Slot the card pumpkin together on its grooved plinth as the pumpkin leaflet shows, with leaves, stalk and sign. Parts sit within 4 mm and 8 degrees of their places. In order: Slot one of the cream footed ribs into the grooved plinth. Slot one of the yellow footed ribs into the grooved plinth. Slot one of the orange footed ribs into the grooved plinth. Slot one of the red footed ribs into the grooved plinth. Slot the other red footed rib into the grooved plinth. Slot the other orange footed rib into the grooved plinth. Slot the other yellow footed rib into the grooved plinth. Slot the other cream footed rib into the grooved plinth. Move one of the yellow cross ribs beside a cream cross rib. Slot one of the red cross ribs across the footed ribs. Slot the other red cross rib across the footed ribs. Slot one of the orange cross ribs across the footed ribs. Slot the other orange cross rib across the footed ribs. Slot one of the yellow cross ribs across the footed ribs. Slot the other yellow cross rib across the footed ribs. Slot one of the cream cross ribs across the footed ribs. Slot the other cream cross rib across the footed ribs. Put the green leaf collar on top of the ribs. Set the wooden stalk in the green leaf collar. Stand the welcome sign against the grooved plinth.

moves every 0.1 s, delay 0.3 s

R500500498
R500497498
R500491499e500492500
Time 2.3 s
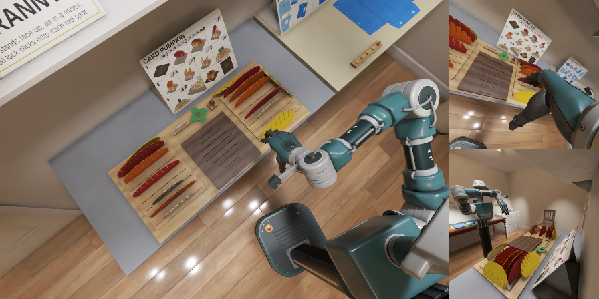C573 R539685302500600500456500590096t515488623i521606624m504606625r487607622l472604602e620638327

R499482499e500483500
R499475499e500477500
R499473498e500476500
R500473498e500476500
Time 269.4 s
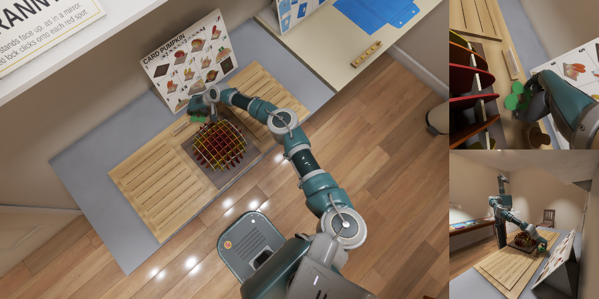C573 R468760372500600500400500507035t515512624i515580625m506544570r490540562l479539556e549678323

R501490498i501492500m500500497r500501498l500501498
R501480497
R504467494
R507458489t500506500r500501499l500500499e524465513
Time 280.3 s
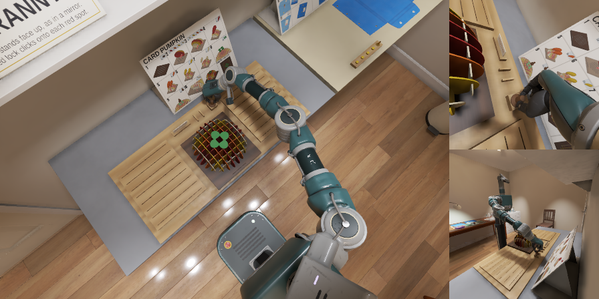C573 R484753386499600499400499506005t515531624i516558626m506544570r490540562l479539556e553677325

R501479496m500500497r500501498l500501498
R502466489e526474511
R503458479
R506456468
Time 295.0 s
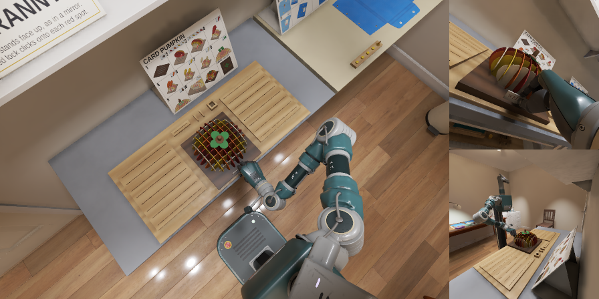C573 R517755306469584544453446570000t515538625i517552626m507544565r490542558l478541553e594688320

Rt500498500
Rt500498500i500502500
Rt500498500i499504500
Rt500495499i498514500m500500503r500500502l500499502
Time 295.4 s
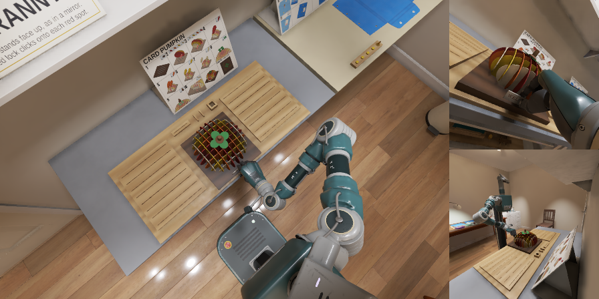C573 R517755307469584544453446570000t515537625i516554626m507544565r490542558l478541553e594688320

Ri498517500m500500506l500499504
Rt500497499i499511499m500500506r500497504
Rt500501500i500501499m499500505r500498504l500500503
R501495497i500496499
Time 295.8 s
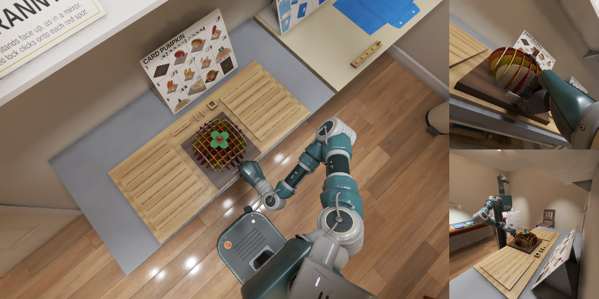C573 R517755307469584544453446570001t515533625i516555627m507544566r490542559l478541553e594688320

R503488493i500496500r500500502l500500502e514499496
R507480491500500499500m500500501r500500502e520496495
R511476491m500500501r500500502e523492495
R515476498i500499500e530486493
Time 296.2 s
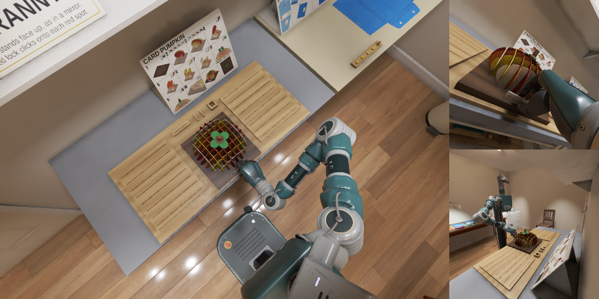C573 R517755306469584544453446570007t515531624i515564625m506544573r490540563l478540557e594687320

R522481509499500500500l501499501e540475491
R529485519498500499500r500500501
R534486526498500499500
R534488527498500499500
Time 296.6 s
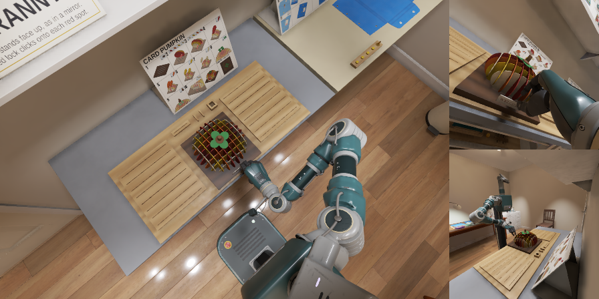C573 R521746304469584544453446570006t515532624i515562626m506544574r490540565l478540559e603685318

R530490524498500499500
R520492516
R509496507
hold
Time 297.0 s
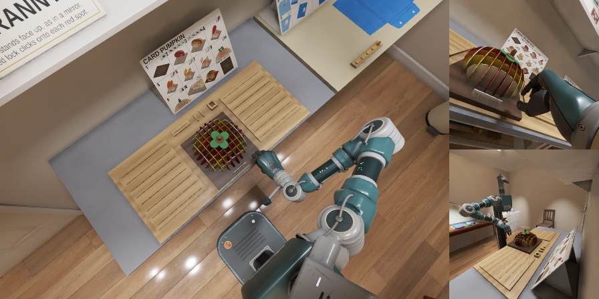C573 R534740314471586542452449571006t515532624i515562626m506544574r490540566l479539560e622669311

hold
hold
R504497505499498499500t500495500i500505500
R509493513497496498500t500489500i500511500
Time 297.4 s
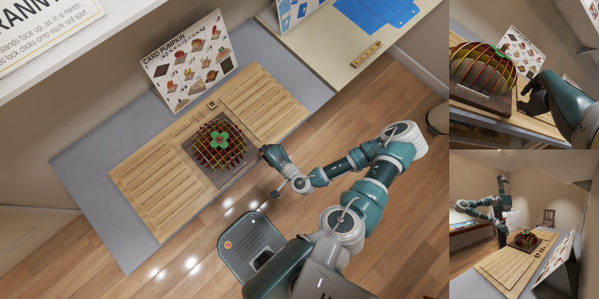C573 R540739319471587541451450572006t515532624i515562626m506544574r490540566l479539560e629662306

R515487524496494497500t500484500i499516500
R519484530495492496500t500482500i499518500
R522481536495490495500t500487500e529474459
R524480538494489495500t500492500i500507500
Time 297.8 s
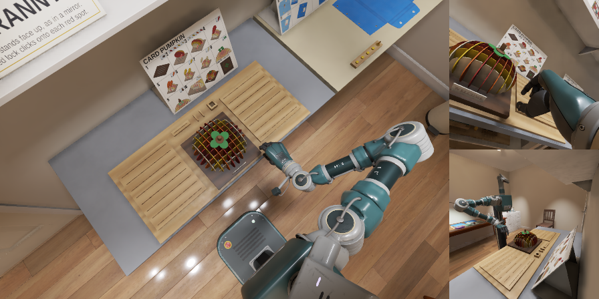C573 R541738321471588538449452571012t515528625i516566626m506544574r490540566l479539560e633659303

R522480536495489495500
R519482531495490495500
R513486524497492496500
R509490516498495498500
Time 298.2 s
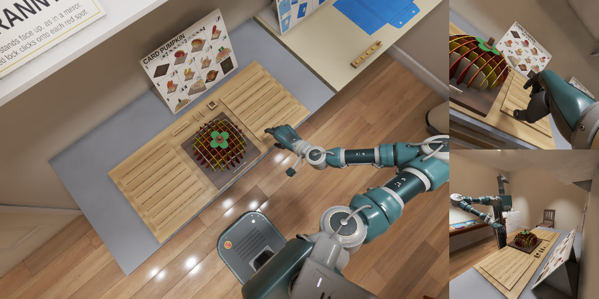C573 R550731335473592528437461567038t515511625i515583626m506544574r490540566l479539560e644648289

R504494508499497499500
hold
hold
hold
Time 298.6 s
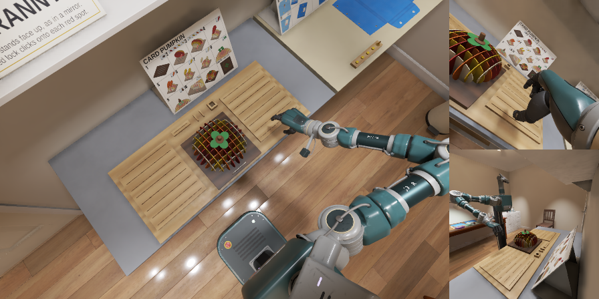C573 R556725346475595521428468561039t515509625i515584626m506544574r490540566l479539560e644641286

hold
hold
hold
hold
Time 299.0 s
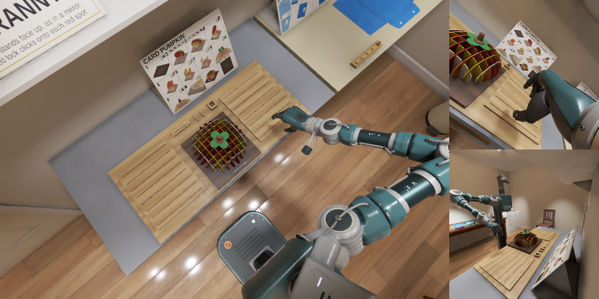C573 R557725347476595520427468560039t515509625i515584626m506544574r490540566l479539560e644640287

hold
hold
hold
hold
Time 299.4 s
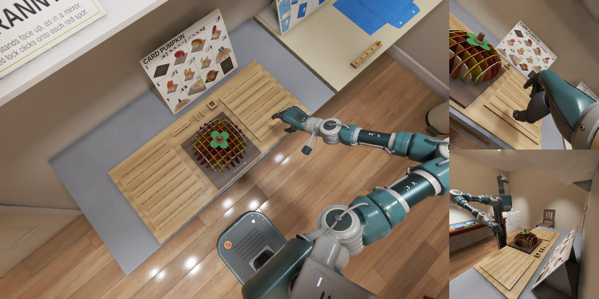C573 R557725346476595520427468560039t515509625i515584626m506544574r490540566l479539560e644640287

hold
hold
hold
hold
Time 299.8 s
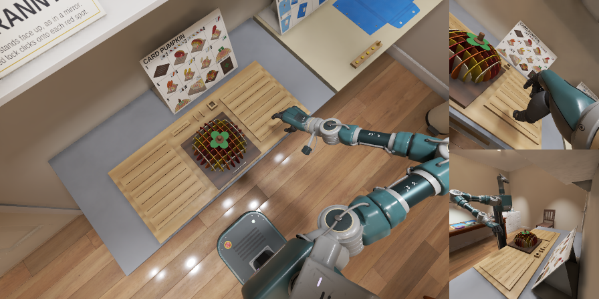C573 R557725346476595520427468560039t515509625i515584626m506544574r490540566l479539560e644640287

done
